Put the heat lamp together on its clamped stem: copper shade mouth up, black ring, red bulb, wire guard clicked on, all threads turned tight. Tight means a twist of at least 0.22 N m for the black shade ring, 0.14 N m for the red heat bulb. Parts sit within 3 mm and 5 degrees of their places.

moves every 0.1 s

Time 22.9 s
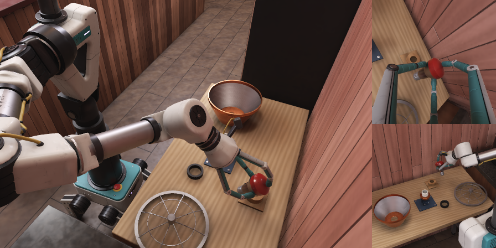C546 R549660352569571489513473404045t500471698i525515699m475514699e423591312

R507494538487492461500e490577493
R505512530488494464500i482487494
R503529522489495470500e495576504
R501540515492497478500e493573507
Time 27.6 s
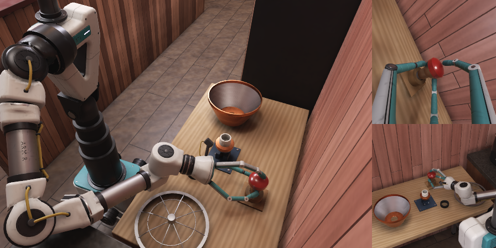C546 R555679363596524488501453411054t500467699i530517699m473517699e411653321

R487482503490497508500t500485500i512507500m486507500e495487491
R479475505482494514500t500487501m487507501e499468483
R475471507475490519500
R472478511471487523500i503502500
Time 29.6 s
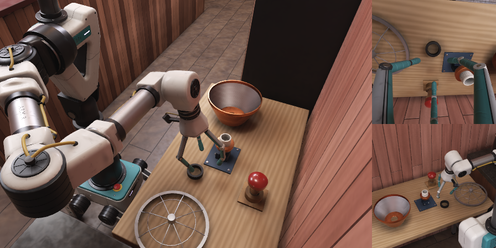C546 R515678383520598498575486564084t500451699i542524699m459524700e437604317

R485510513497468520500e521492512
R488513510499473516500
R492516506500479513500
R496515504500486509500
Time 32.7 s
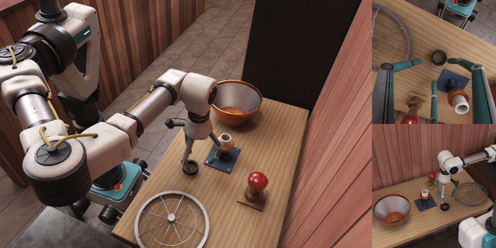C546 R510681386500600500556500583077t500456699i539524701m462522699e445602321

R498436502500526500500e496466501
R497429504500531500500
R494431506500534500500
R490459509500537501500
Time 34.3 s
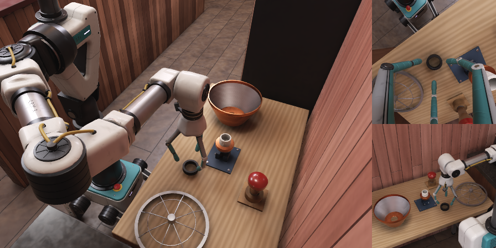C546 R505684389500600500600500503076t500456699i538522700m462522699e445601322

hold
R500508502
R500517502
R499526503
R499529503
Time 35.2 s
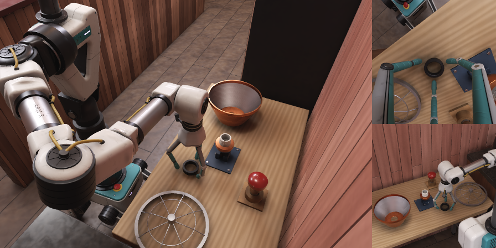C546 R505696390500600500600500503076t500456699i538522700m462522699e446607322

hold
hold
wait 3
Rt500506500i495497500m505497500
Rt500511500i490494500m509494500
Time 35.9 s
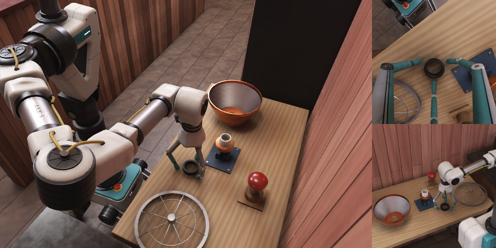C546 R505697390500600500600500503074t500457700i538522700m463522699e446607322

Rt500512500i490494500m510494500
Rt500512500i489494500m510494500
Rt500504499i495497499m505497499
Rt500513497i483489495m517491496
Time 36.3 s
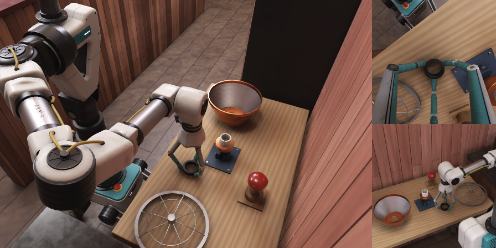C546 R505697390500600500600500503052t500468700i528517700m472516700e446607322

Rt500523493i470482489m529483490
Rt500527491i465479486m534480487
R498493501i465480486
R496483501m534481487
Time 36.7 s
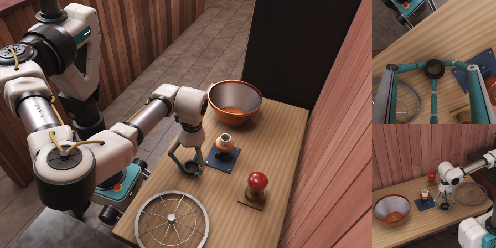C546 R505697390500600500600500503049t500471698i527516699m473516699e446607322

R486477499t500524493
R471478497
R460485496
R456494495
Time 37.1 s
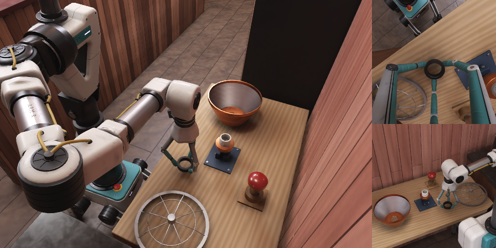C546 R499691389501600500600499503049t500471698i527517699m473516699e441604319

R461502496
R472509497e480504490
R483511499
R491510500
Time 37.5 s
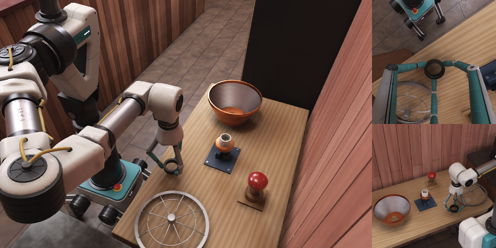C546 R488693387500600500600500503049t500471698i527517699m473516699e434605315

R496507501
R498505501
R499503502
Ri465479486m535481486
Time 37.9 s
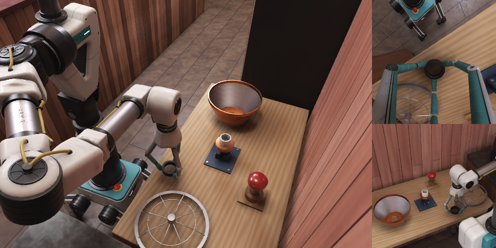C546 R487695387500600500600500503049t500471698i527517699m473516699e433606315

hold
hold
R500500501
R500501501
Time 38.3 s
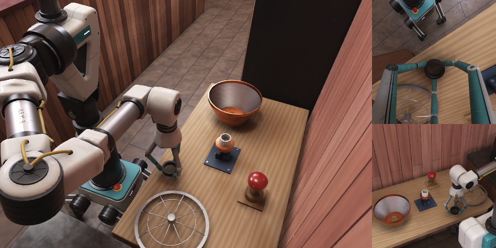C546 R487695387500600500600500503049t500471698i527516699m473516699e434607315

R500503501
R500505501
R499506501
R499506501
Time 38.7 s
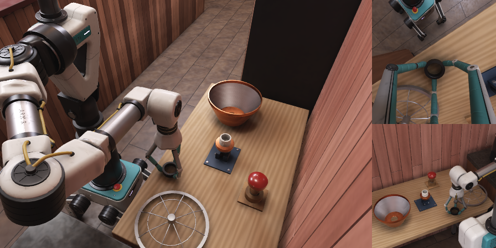C546 R488697387500600500600500503049t500471698i527516699m473516699e434608315

R499506501t500523494i464481486
R499506501
R499499501
hold
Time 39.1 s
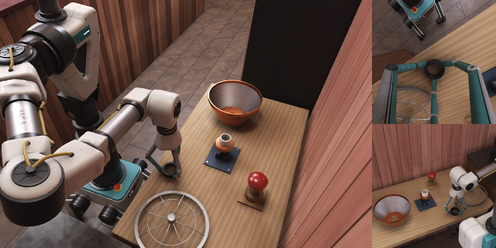C546 R488698388501600500600499503049t500470698i527516699m473516699e433608315

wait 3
R500499501
Rt500516496i476488493m523488493
R500499501500501500500t500504499i494497499m506497499
Rt500499500i501500500m499500500
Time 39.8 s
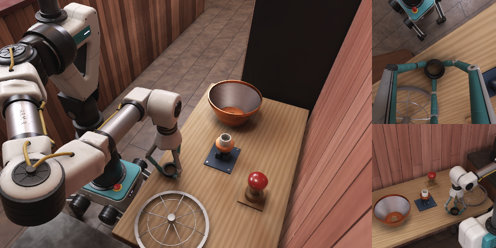C546 R488697388500600500600500503051t500470698i528517699m472516699e434608315

Rt500499500i501500500m499500500
R499495501500498500500t500498500i501501500m499501500
R499482501499495500500t500498500i501501500m498501500
R500465502499490500500t500493500i506503500m494503500
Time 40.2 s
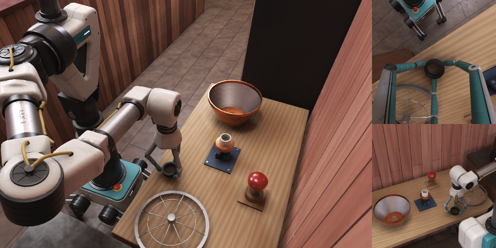C546 R488695387500600500600500505056t500467698i530518699m470518699e433608315

R502448504500485500500t500490501i508504500m492504500
R507440510500478500500
R519444524500469501500e523468513
R531455538500462501500e542472526
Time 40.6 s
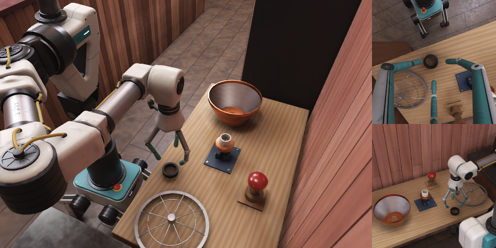C546 R491678391501600500595499531073t500457699i537522699m463521699e435599316

R541467549500457501500t500499500e554479536
R546475555500455500500e557486542
R548480557500455500500e556490546
R548482557500455499500
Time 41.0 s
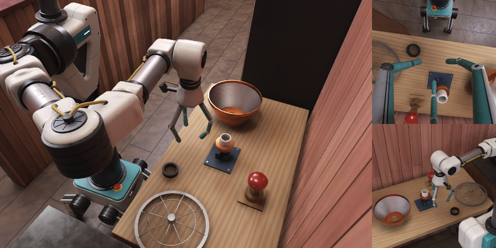C546 R506670407499600500570500572074t500457699i537522699m463521699e454593329

R549483557500455499500
R548483557500455499500
R548483558500455499500
R548484558500455499500
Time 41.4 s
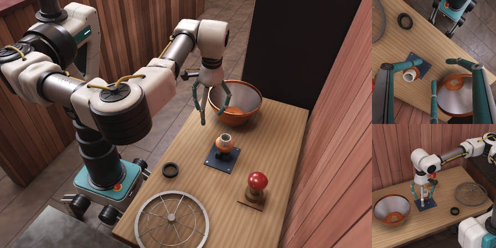C546 R522665425499600500527500596074t500457699i537522699m463521699e470591346

R549484558500455499500e536498562
R548485557500455499500e532497564
R548485557500455499500
R546488555500456499500
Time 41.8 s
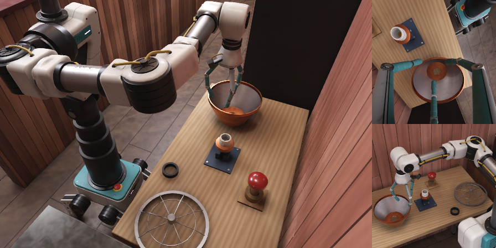C546 R538660443499600500479500598074t500457699i537522699m463521699e481591367

R542493550500458499500
R535501543500464499500
R524509530500472499500
R514515518500481499500
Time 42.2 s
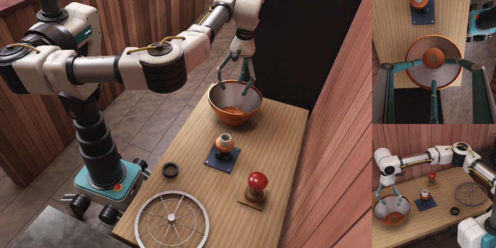C546 R548661455499600500444500583074t500457699i537522699m463521699e487593386

R506512509
hold
R500502502
hold
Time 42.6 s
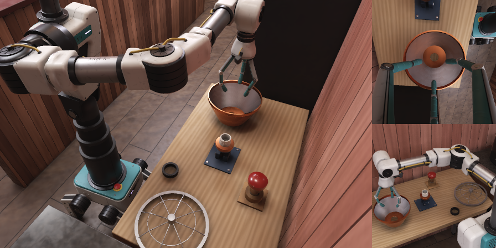C546 R550663457500600500439500579074t500457699i537522699m463521699e488595389

hold
hold
hold
hold
R499500500
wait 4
Rt500493501i506504501m494504501
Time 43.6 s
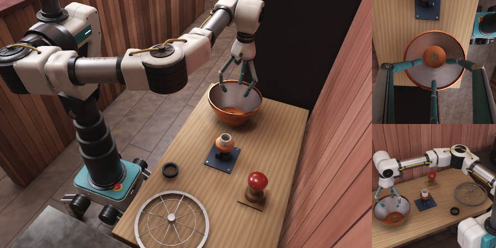C546 R550664456500600500439500579074t500456699i537522699m463521699e488595388

Rt500470500i526515500m473516500
Rt500442493i550529492m450529493
Rt500435486i559534484m441534484
Rt500451484i544525483m456525483
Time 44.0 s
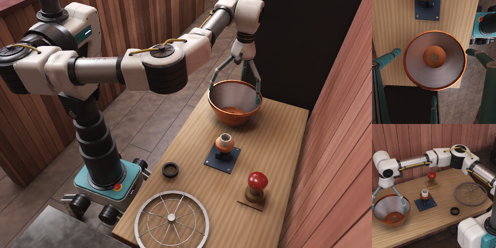C546 R550664456500600500439500579175t500390690i594555690m406554690e488595388

Rt500476489
hold
hold
R499506502
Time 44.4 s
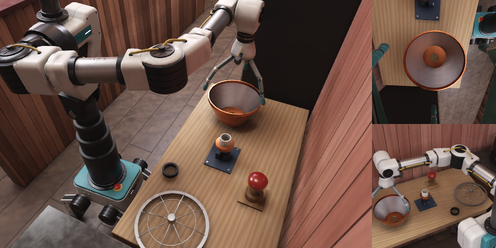C546 R550664456500600500439500579175t500375683i607562683m392562683e488595388

R499514502
R498523503e500511499
R498528503e500512499
R498529502
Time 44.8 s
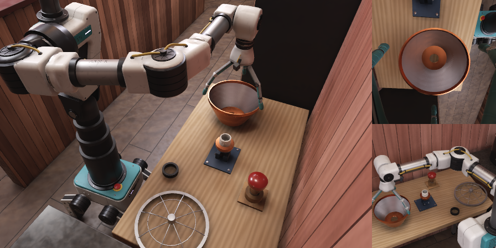C546 R549671457500600500439500579175t500375683i607562683m392562683e488598388

R499527502
R499523501
R499518501
R499511501
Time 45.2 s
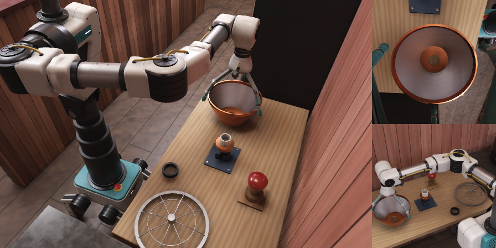C546 R549678457500600500439500579175t500375683i607562683m392562683e488602388

hold
hold
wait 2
Rt500507502i495497502m506497502
Rt500513507i490494507m510494507
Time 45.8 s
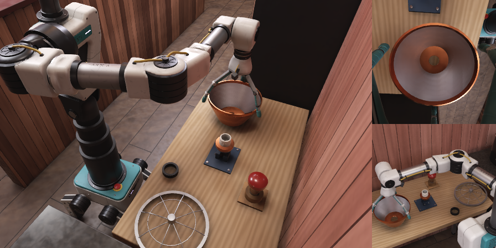C546 R549679457500600500439500579175t500378684i606561683m394561683e488603388

Rt500513508i490494508m510494508
Rt500512508i490494508m510494508
Rt500503501i497499501m503499501
Rt500509502i489493504m510495503
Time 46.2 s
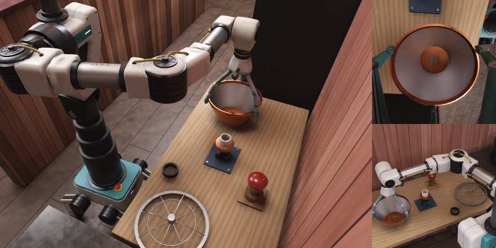C546 R550679457500600499439500579175t500387690i598557689m403556690e488603388

Rt500516505i479487508m519489507
Rt500521507i474484510m524486509
R499493501
R499481501
R499464501i476485509
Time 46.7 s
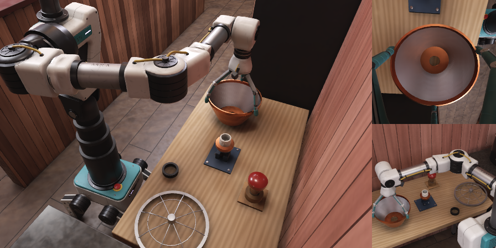C546 R549678457500600499439500579175t500389689i596556689m405555690e488602388

R499448500m523486509
R497439495e497468498
R496435488e494466491
R493439476e491469479
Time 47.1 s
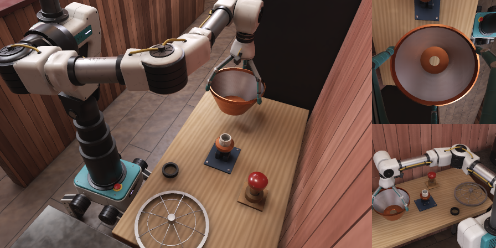C546 R549661456500600500439500579175t500389689i596556689m405555690e487593387

R489448463e489474468
R486461451e485481455
R484473442e483490448
R483484438e480497444
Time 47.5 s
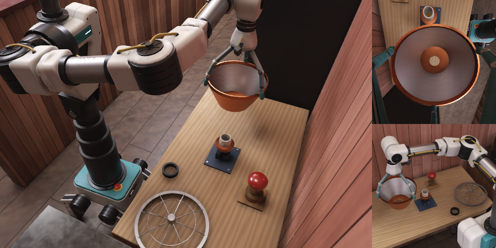C546 R545647442500600500439500579175t500389689i596556689m405555690e483586375

R482492435i477484510m524486509e478500444
R481496436e475504444
R482498437e473504447
R483500441e473505452
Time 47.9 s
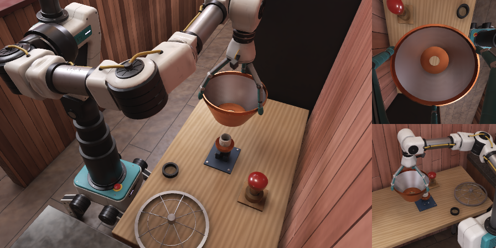C546 R540646421500600500439500579175t500389689i596556689m406555690e475586356

R485501447e475506459
R487504457e479505468
R490506468
R494507480
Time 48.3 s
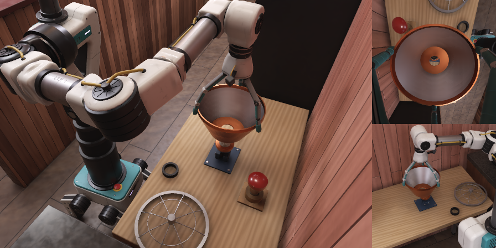C546 R536647405500600500439500579175t500389689i597556689m406555690e468588345

R496507490
R498505497
R499504500
R499502501
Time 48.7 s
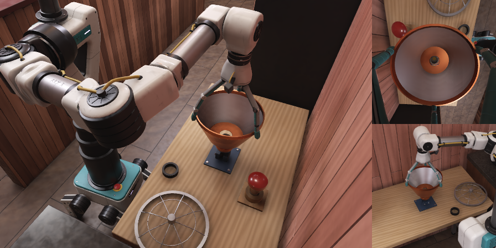C546 R535650403500600500439500579175t500389689i597556689m406555690e467589343

hold
hold
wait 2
R501500502
R501502502
